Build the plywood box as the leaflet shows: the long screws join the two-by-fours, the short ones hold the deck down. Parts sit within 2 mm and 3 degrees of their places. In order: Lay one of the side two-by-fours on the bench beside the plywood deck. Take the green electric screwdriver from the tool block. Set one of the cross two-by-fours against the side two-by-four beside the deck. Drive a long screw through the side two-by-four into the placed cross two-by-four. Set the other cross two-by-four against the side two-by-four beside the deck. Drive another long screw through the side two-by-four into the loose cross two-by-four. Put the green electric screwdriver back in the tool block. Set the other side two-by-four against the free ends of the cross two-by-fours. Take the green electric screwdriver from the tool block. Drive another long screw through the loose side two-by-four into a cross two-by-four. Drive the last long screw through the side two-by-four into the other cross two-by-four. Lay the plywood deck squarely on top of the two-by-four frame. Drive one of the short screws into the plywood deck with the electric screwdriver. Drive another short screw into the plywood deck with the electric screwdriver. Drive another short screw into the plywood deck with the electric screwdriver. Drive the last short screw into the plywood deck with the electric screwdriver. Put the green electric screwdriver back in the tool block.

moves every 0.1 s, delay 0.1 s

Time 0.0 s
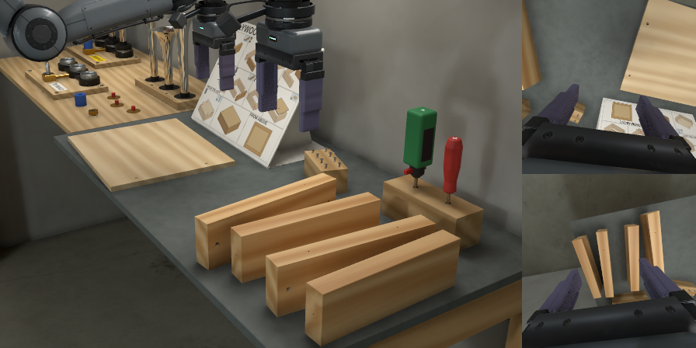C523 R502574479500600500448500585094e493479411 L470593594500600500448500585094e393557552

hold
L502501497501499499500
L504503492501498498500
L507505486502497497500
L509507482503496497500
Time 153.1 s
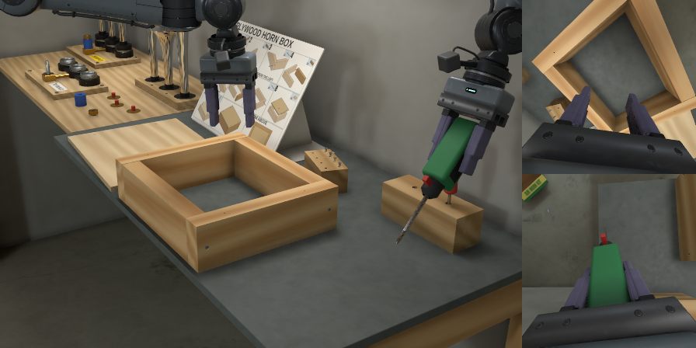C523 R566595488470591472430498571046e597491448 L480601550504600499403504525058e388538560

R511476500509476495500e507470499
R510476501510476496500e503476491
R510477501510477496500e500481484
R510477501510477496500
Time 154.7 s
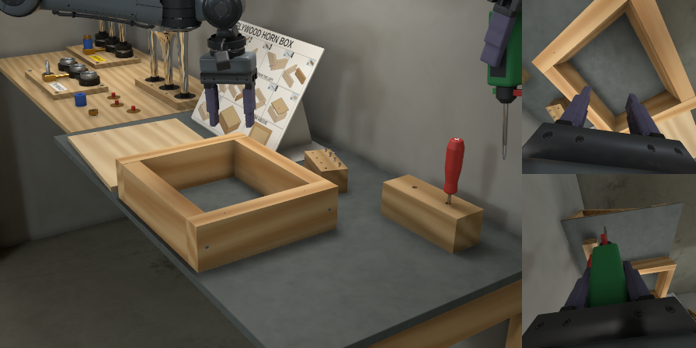C523 R581553490482597516424497436046e582469409 L480600550504600499403505525058e388538560

R505478500508479505500
R504483501506484504500
R503489500504489502500
R502494500502495501500
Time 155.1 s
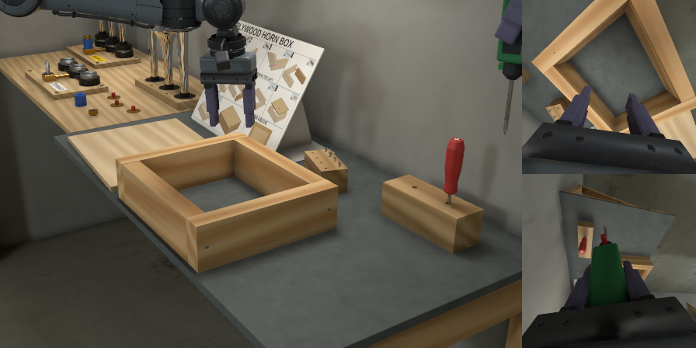C523 R582546490472594519442500418046e581468407 L480600550504600499403504525058e388538560

hold
R500499500500500500500
hold
R500500500
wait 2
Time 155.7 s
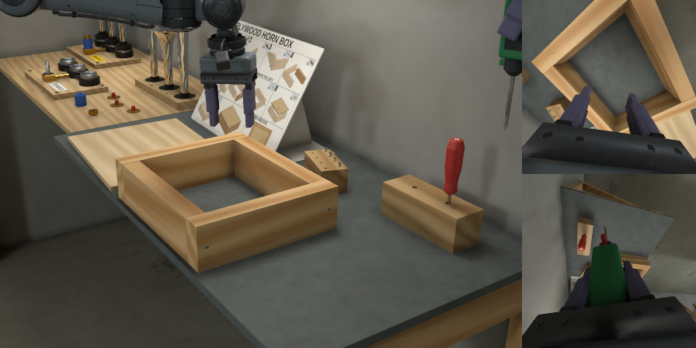C523 R583546490472594520443500418046e581468407 L480600550504600499403504525058e388538560

L500501500
hold
hold
hold
B498502500
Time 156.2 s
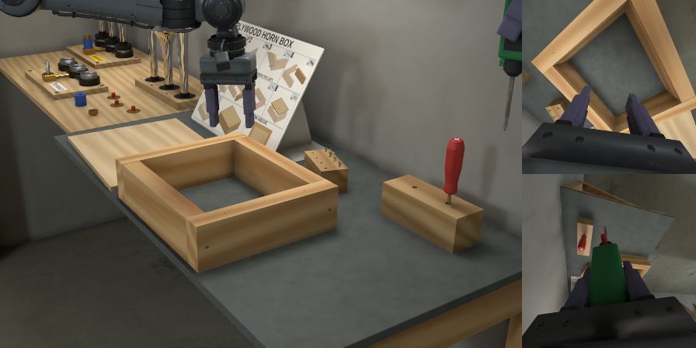C523 R582546490472594520443500418046e581468407 L480601550504600499403504525058e388538560

B493509500
B485517500
B478526500
B471533500
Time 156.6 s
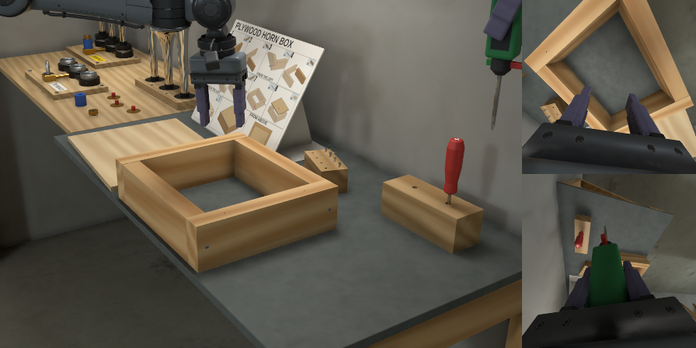C523 R574546491472594519443500418046e572468408 L471601551504600499403504525058e379538562

B466539501
B462544501
B459547501
B458548500
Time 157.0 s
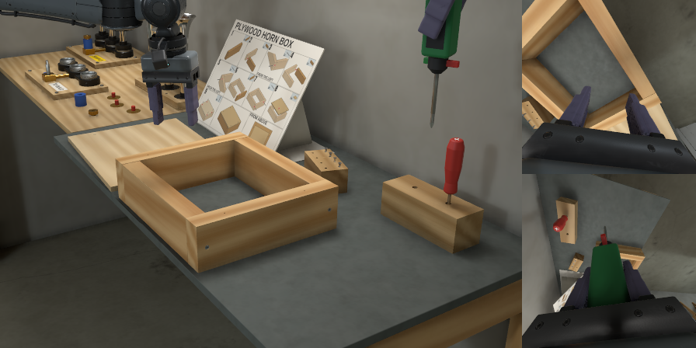C523 R549546495472594519443500418046e548468412 L446601555504600499403504524058e354538565

B458548500
B460546500
B464542501
B468536501
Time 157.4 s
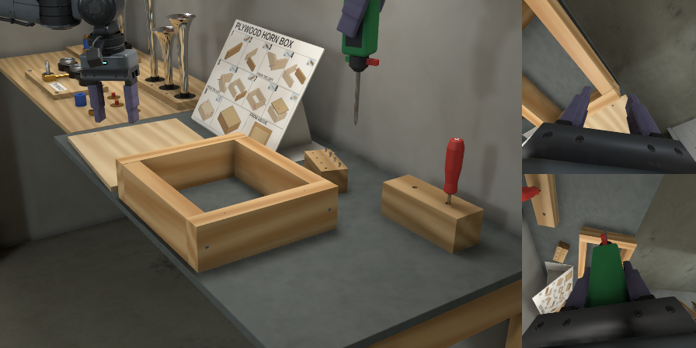C523 R521546499472594519443500418046e521468416 L419601559504600499403504524058e327538569

B473530500
B480523500
B488515500
B495506500
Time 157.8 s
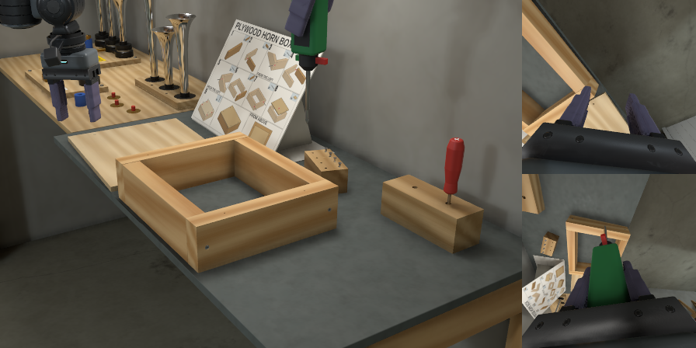C523 R507546501472594519443500418046e507468418 L404601561504600499403504524058e313538571

hold
hold
hold
hold
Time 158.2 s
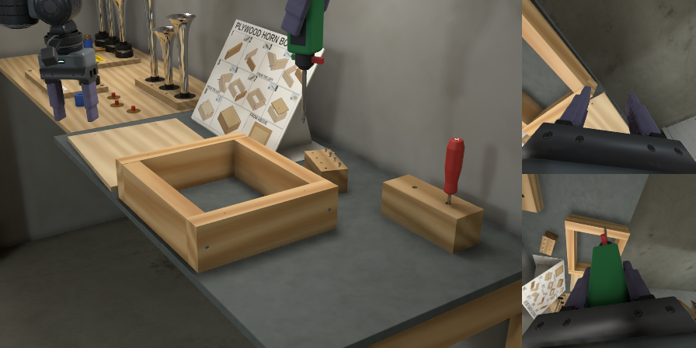C523 R507546501472594519443500418046e507468418 L405601560504600499403504524058e313538571

hold
R500500500 L500501500
R500505500e500506500 L500506500e500506500
R500511500e500513500 L500512500e500513500
R500517500e500518500 L500518500e500519500
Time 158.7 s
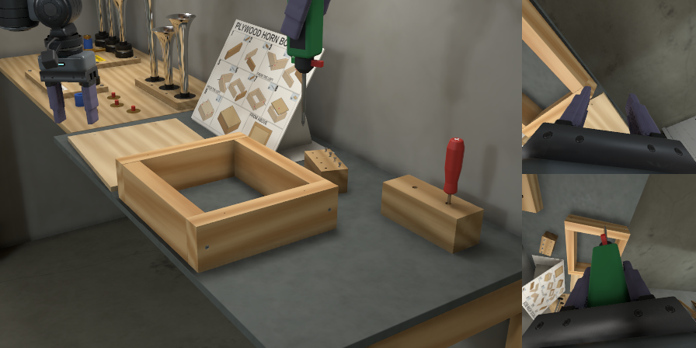C523 R507549501472594519443500418046e506471418 L405604560504600499403504524058e313541571

R501522500e500521500 L500523500e500521500
R501525500e500522500 L500526500e501522500
R500524500e500522500 L501525500e501521500
R500520500e500520500 L501521500e500520500
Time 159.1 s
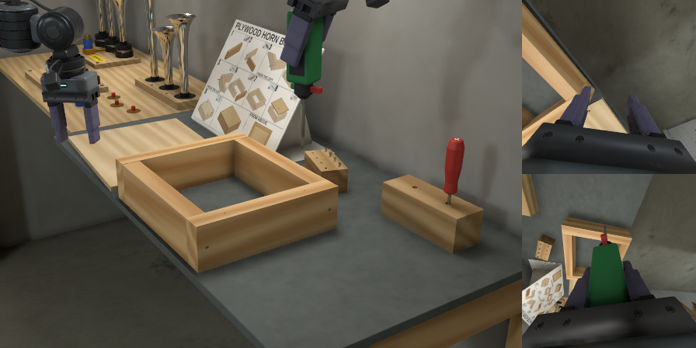C523 R507560501472594520443500418046e507481418 L405615560504600499403504524058e313550571

R500519499e500519500 L500519500e500520500
R501518500e500520500 L500520500e499520500
R500519500e500520500 L500520500e500520500
R500518500e500520500 L500518500e500520500
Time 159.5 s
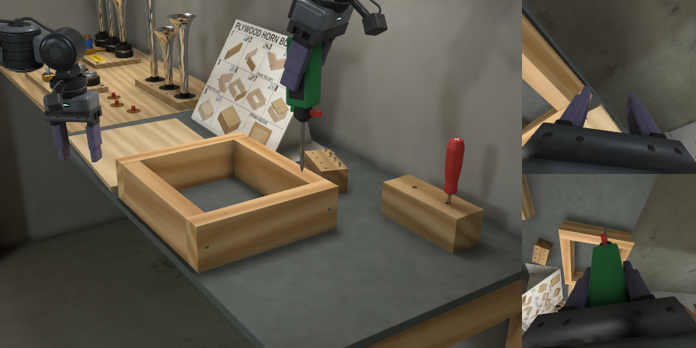C523 R507569501472594519443500418046e507490418 L405624560504600499403504524058e313559571

R501518500e500520500 L500519500e500520500
R500519499e500520500 L500520500e500520500
R501519500e500520500 L500520500e500520500
R500517500e500520500 L501518500e500520500
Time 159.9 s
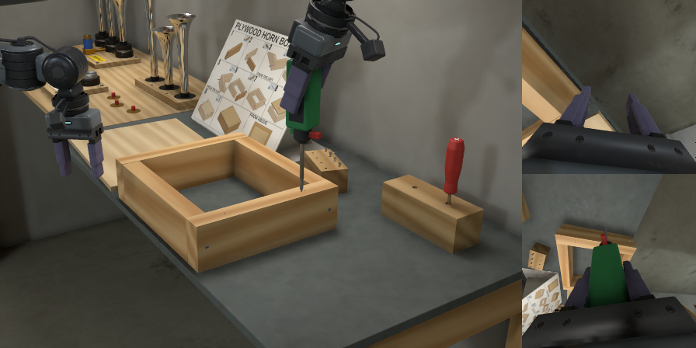C523 R507578501472594519443500418046e507499418 L405632560504600499403504524058e313568571

R500513500e499519499 L501514500e500520500
R500506500e499512499 L500507500e500512500
hold
hold
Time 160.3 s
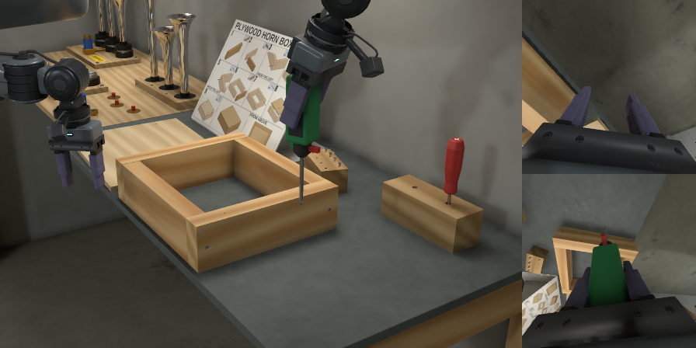C523 R507581501472594519443500418046e506504418 L405636560504600499403504524058e313573571

hold
hold
L500499500500501500536
L500492505501505500500
L499483510502511500500
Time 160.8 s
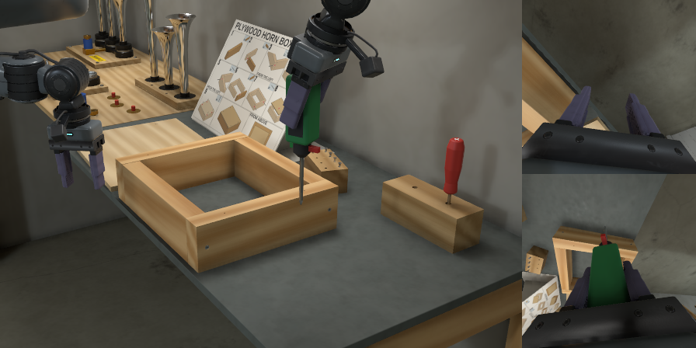C523 R507581501472594519443500418046e506504418 L405635561504600499404504526058e312573570

L498475517504518501500
L499471521505522501500
R501499500 L502472526505524501500
L505475528506526502500
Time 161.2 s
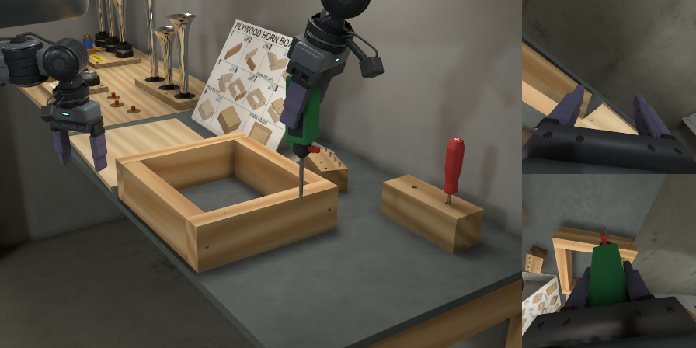C523 R507581501472594519443500418046e506504418 L404624569504600504415501552092e312573567

L508481529506526502500
L511486532506526501500
L514492533506526501500
L517497534506526501500
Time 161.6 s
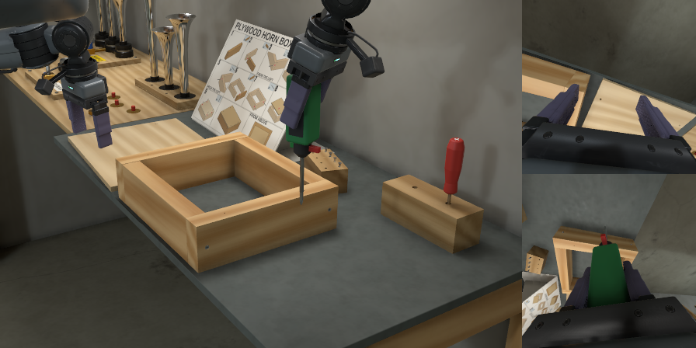C523 R507581501472594519443500418046e506504418 L408616582505599511442494581094e318577564

L521503536506526501500
L523507537506526501500
L525511538506527502500
L526514538506527501500
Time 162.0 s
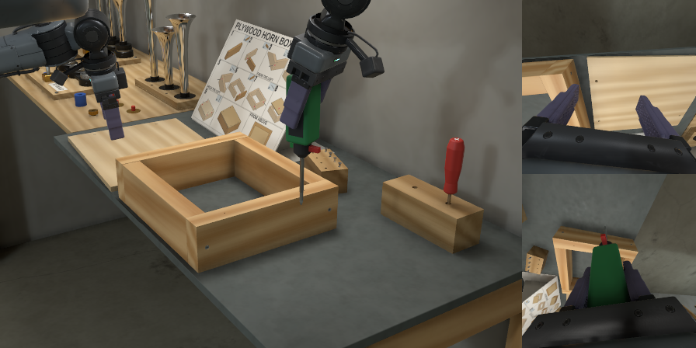C523 R507581501472594519443500418046e506504418 L418618598509598516478486597094e330583563

L526514539506526501500
L526514538506526501500
L527513539506526501500
L526511539506526501500
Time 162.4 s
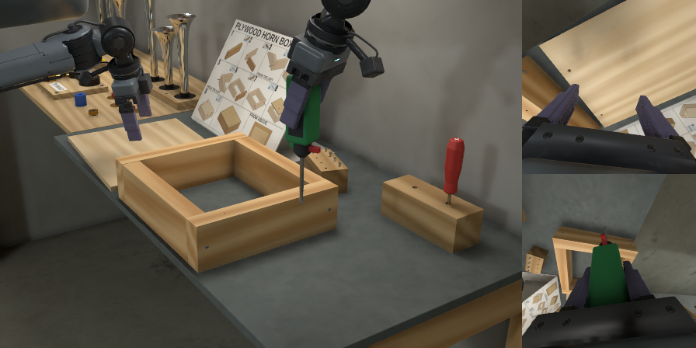C523 R507581501472594519443500418046e506504418 L430625615515597520519478596094e345587564

L525509539506526501500
L525507540506526501500
L525505541506526501500
L524503541505526501500
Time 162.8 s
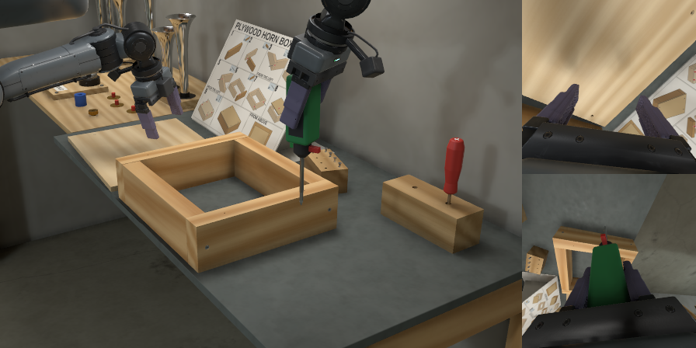C523 R507581501472594519443500418046e506504418 L441628633521595521555471578094e360588571

L522501539505525501500
L520499536505523500500
L515498529504517500500
L510498520503511501500
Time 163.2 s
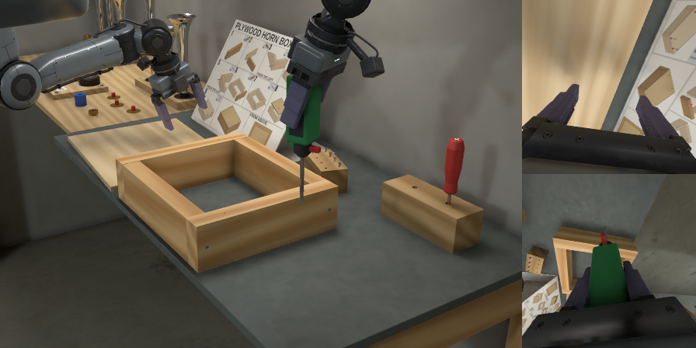C523 R507581501472594519443500418046e506504418 L451629649528594519579467551094e373586582

L505499509502506500500
hold
hold
L500500500
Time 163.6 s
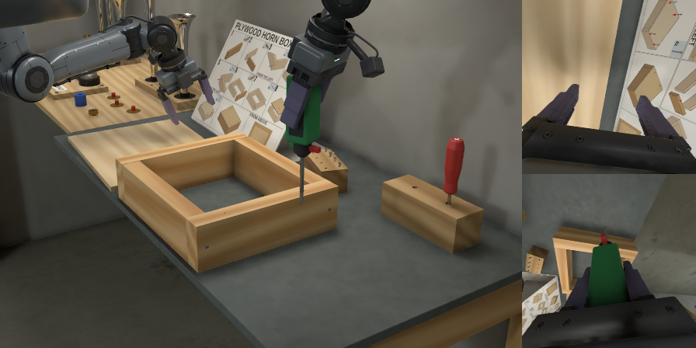C523 R507581501472594519443500418046e506504418 L453629653529594519583466544094e374585584

hold
hold
Le499499505
Le496498513
Le494496519
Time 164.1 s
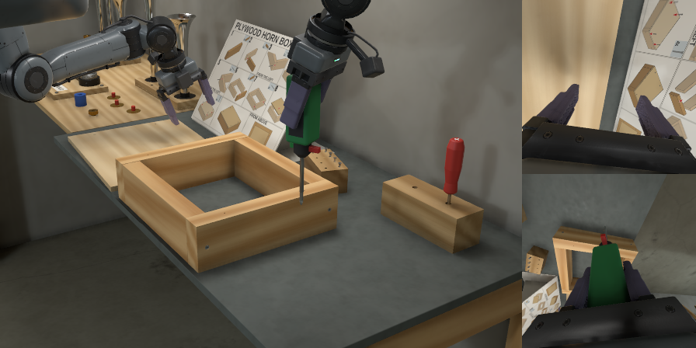C523 R507581501472594519443500418046e506504418 L453629653529594519583466544094e373585587

Le493494521
Le492493523
Le491491526
Le490489528
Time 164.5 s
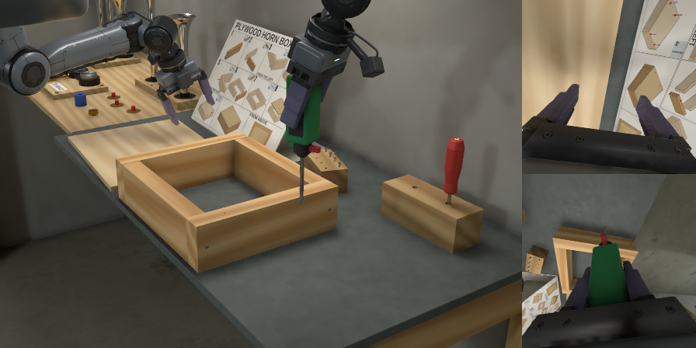C523 R507581501472594519443500418046e506504418 L453629653529594519583466544094e368582597

Le489487530
Le488485531
Le484478540
Le487478536
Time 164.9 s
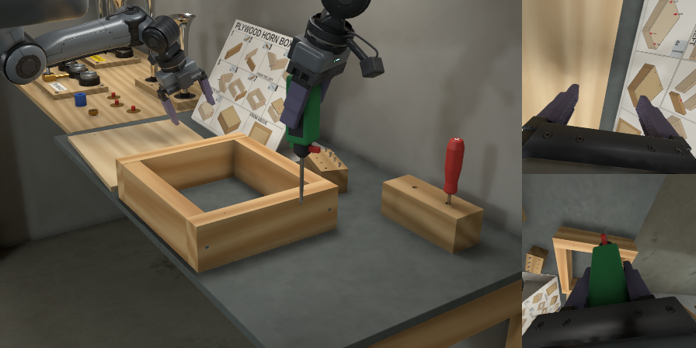C523 R507581500472594519443500418046e506504418 L453629653529594519583466544094e363576611

L501500499e490478530
Le488470539
Le492472533
Le495475527
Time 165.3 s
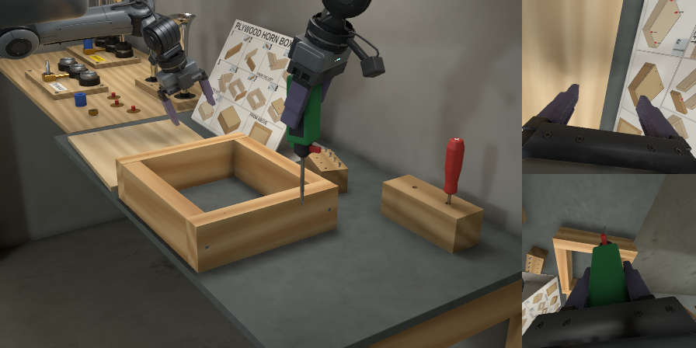C523 R507581501472594520443500418046e506504418 L453629653529594519583466544094e359566624

Le497474525
Le499474523
Le501473521
Le503473519
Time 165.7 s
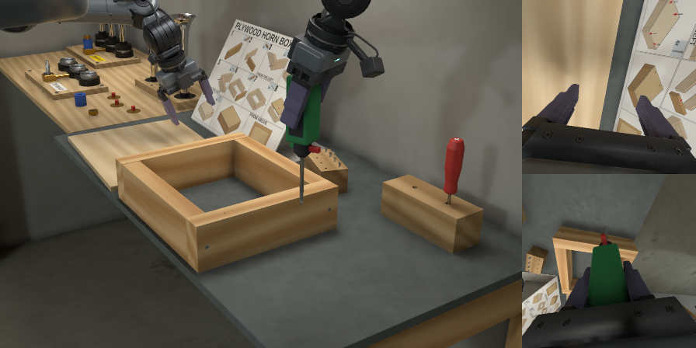C523 R507581501472594519443500418046e506504418 L453629653529594519583466544094e358554634

Le504474518
Le505475516
Le507474515
Le508474513
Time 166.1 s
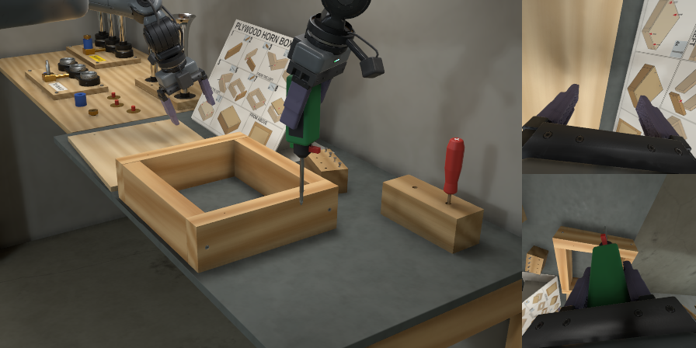C523 R507581501472594519443500418046e506504418 L453629653529594519583465544094e361543641

Le508477511
L499500500
hold
hold
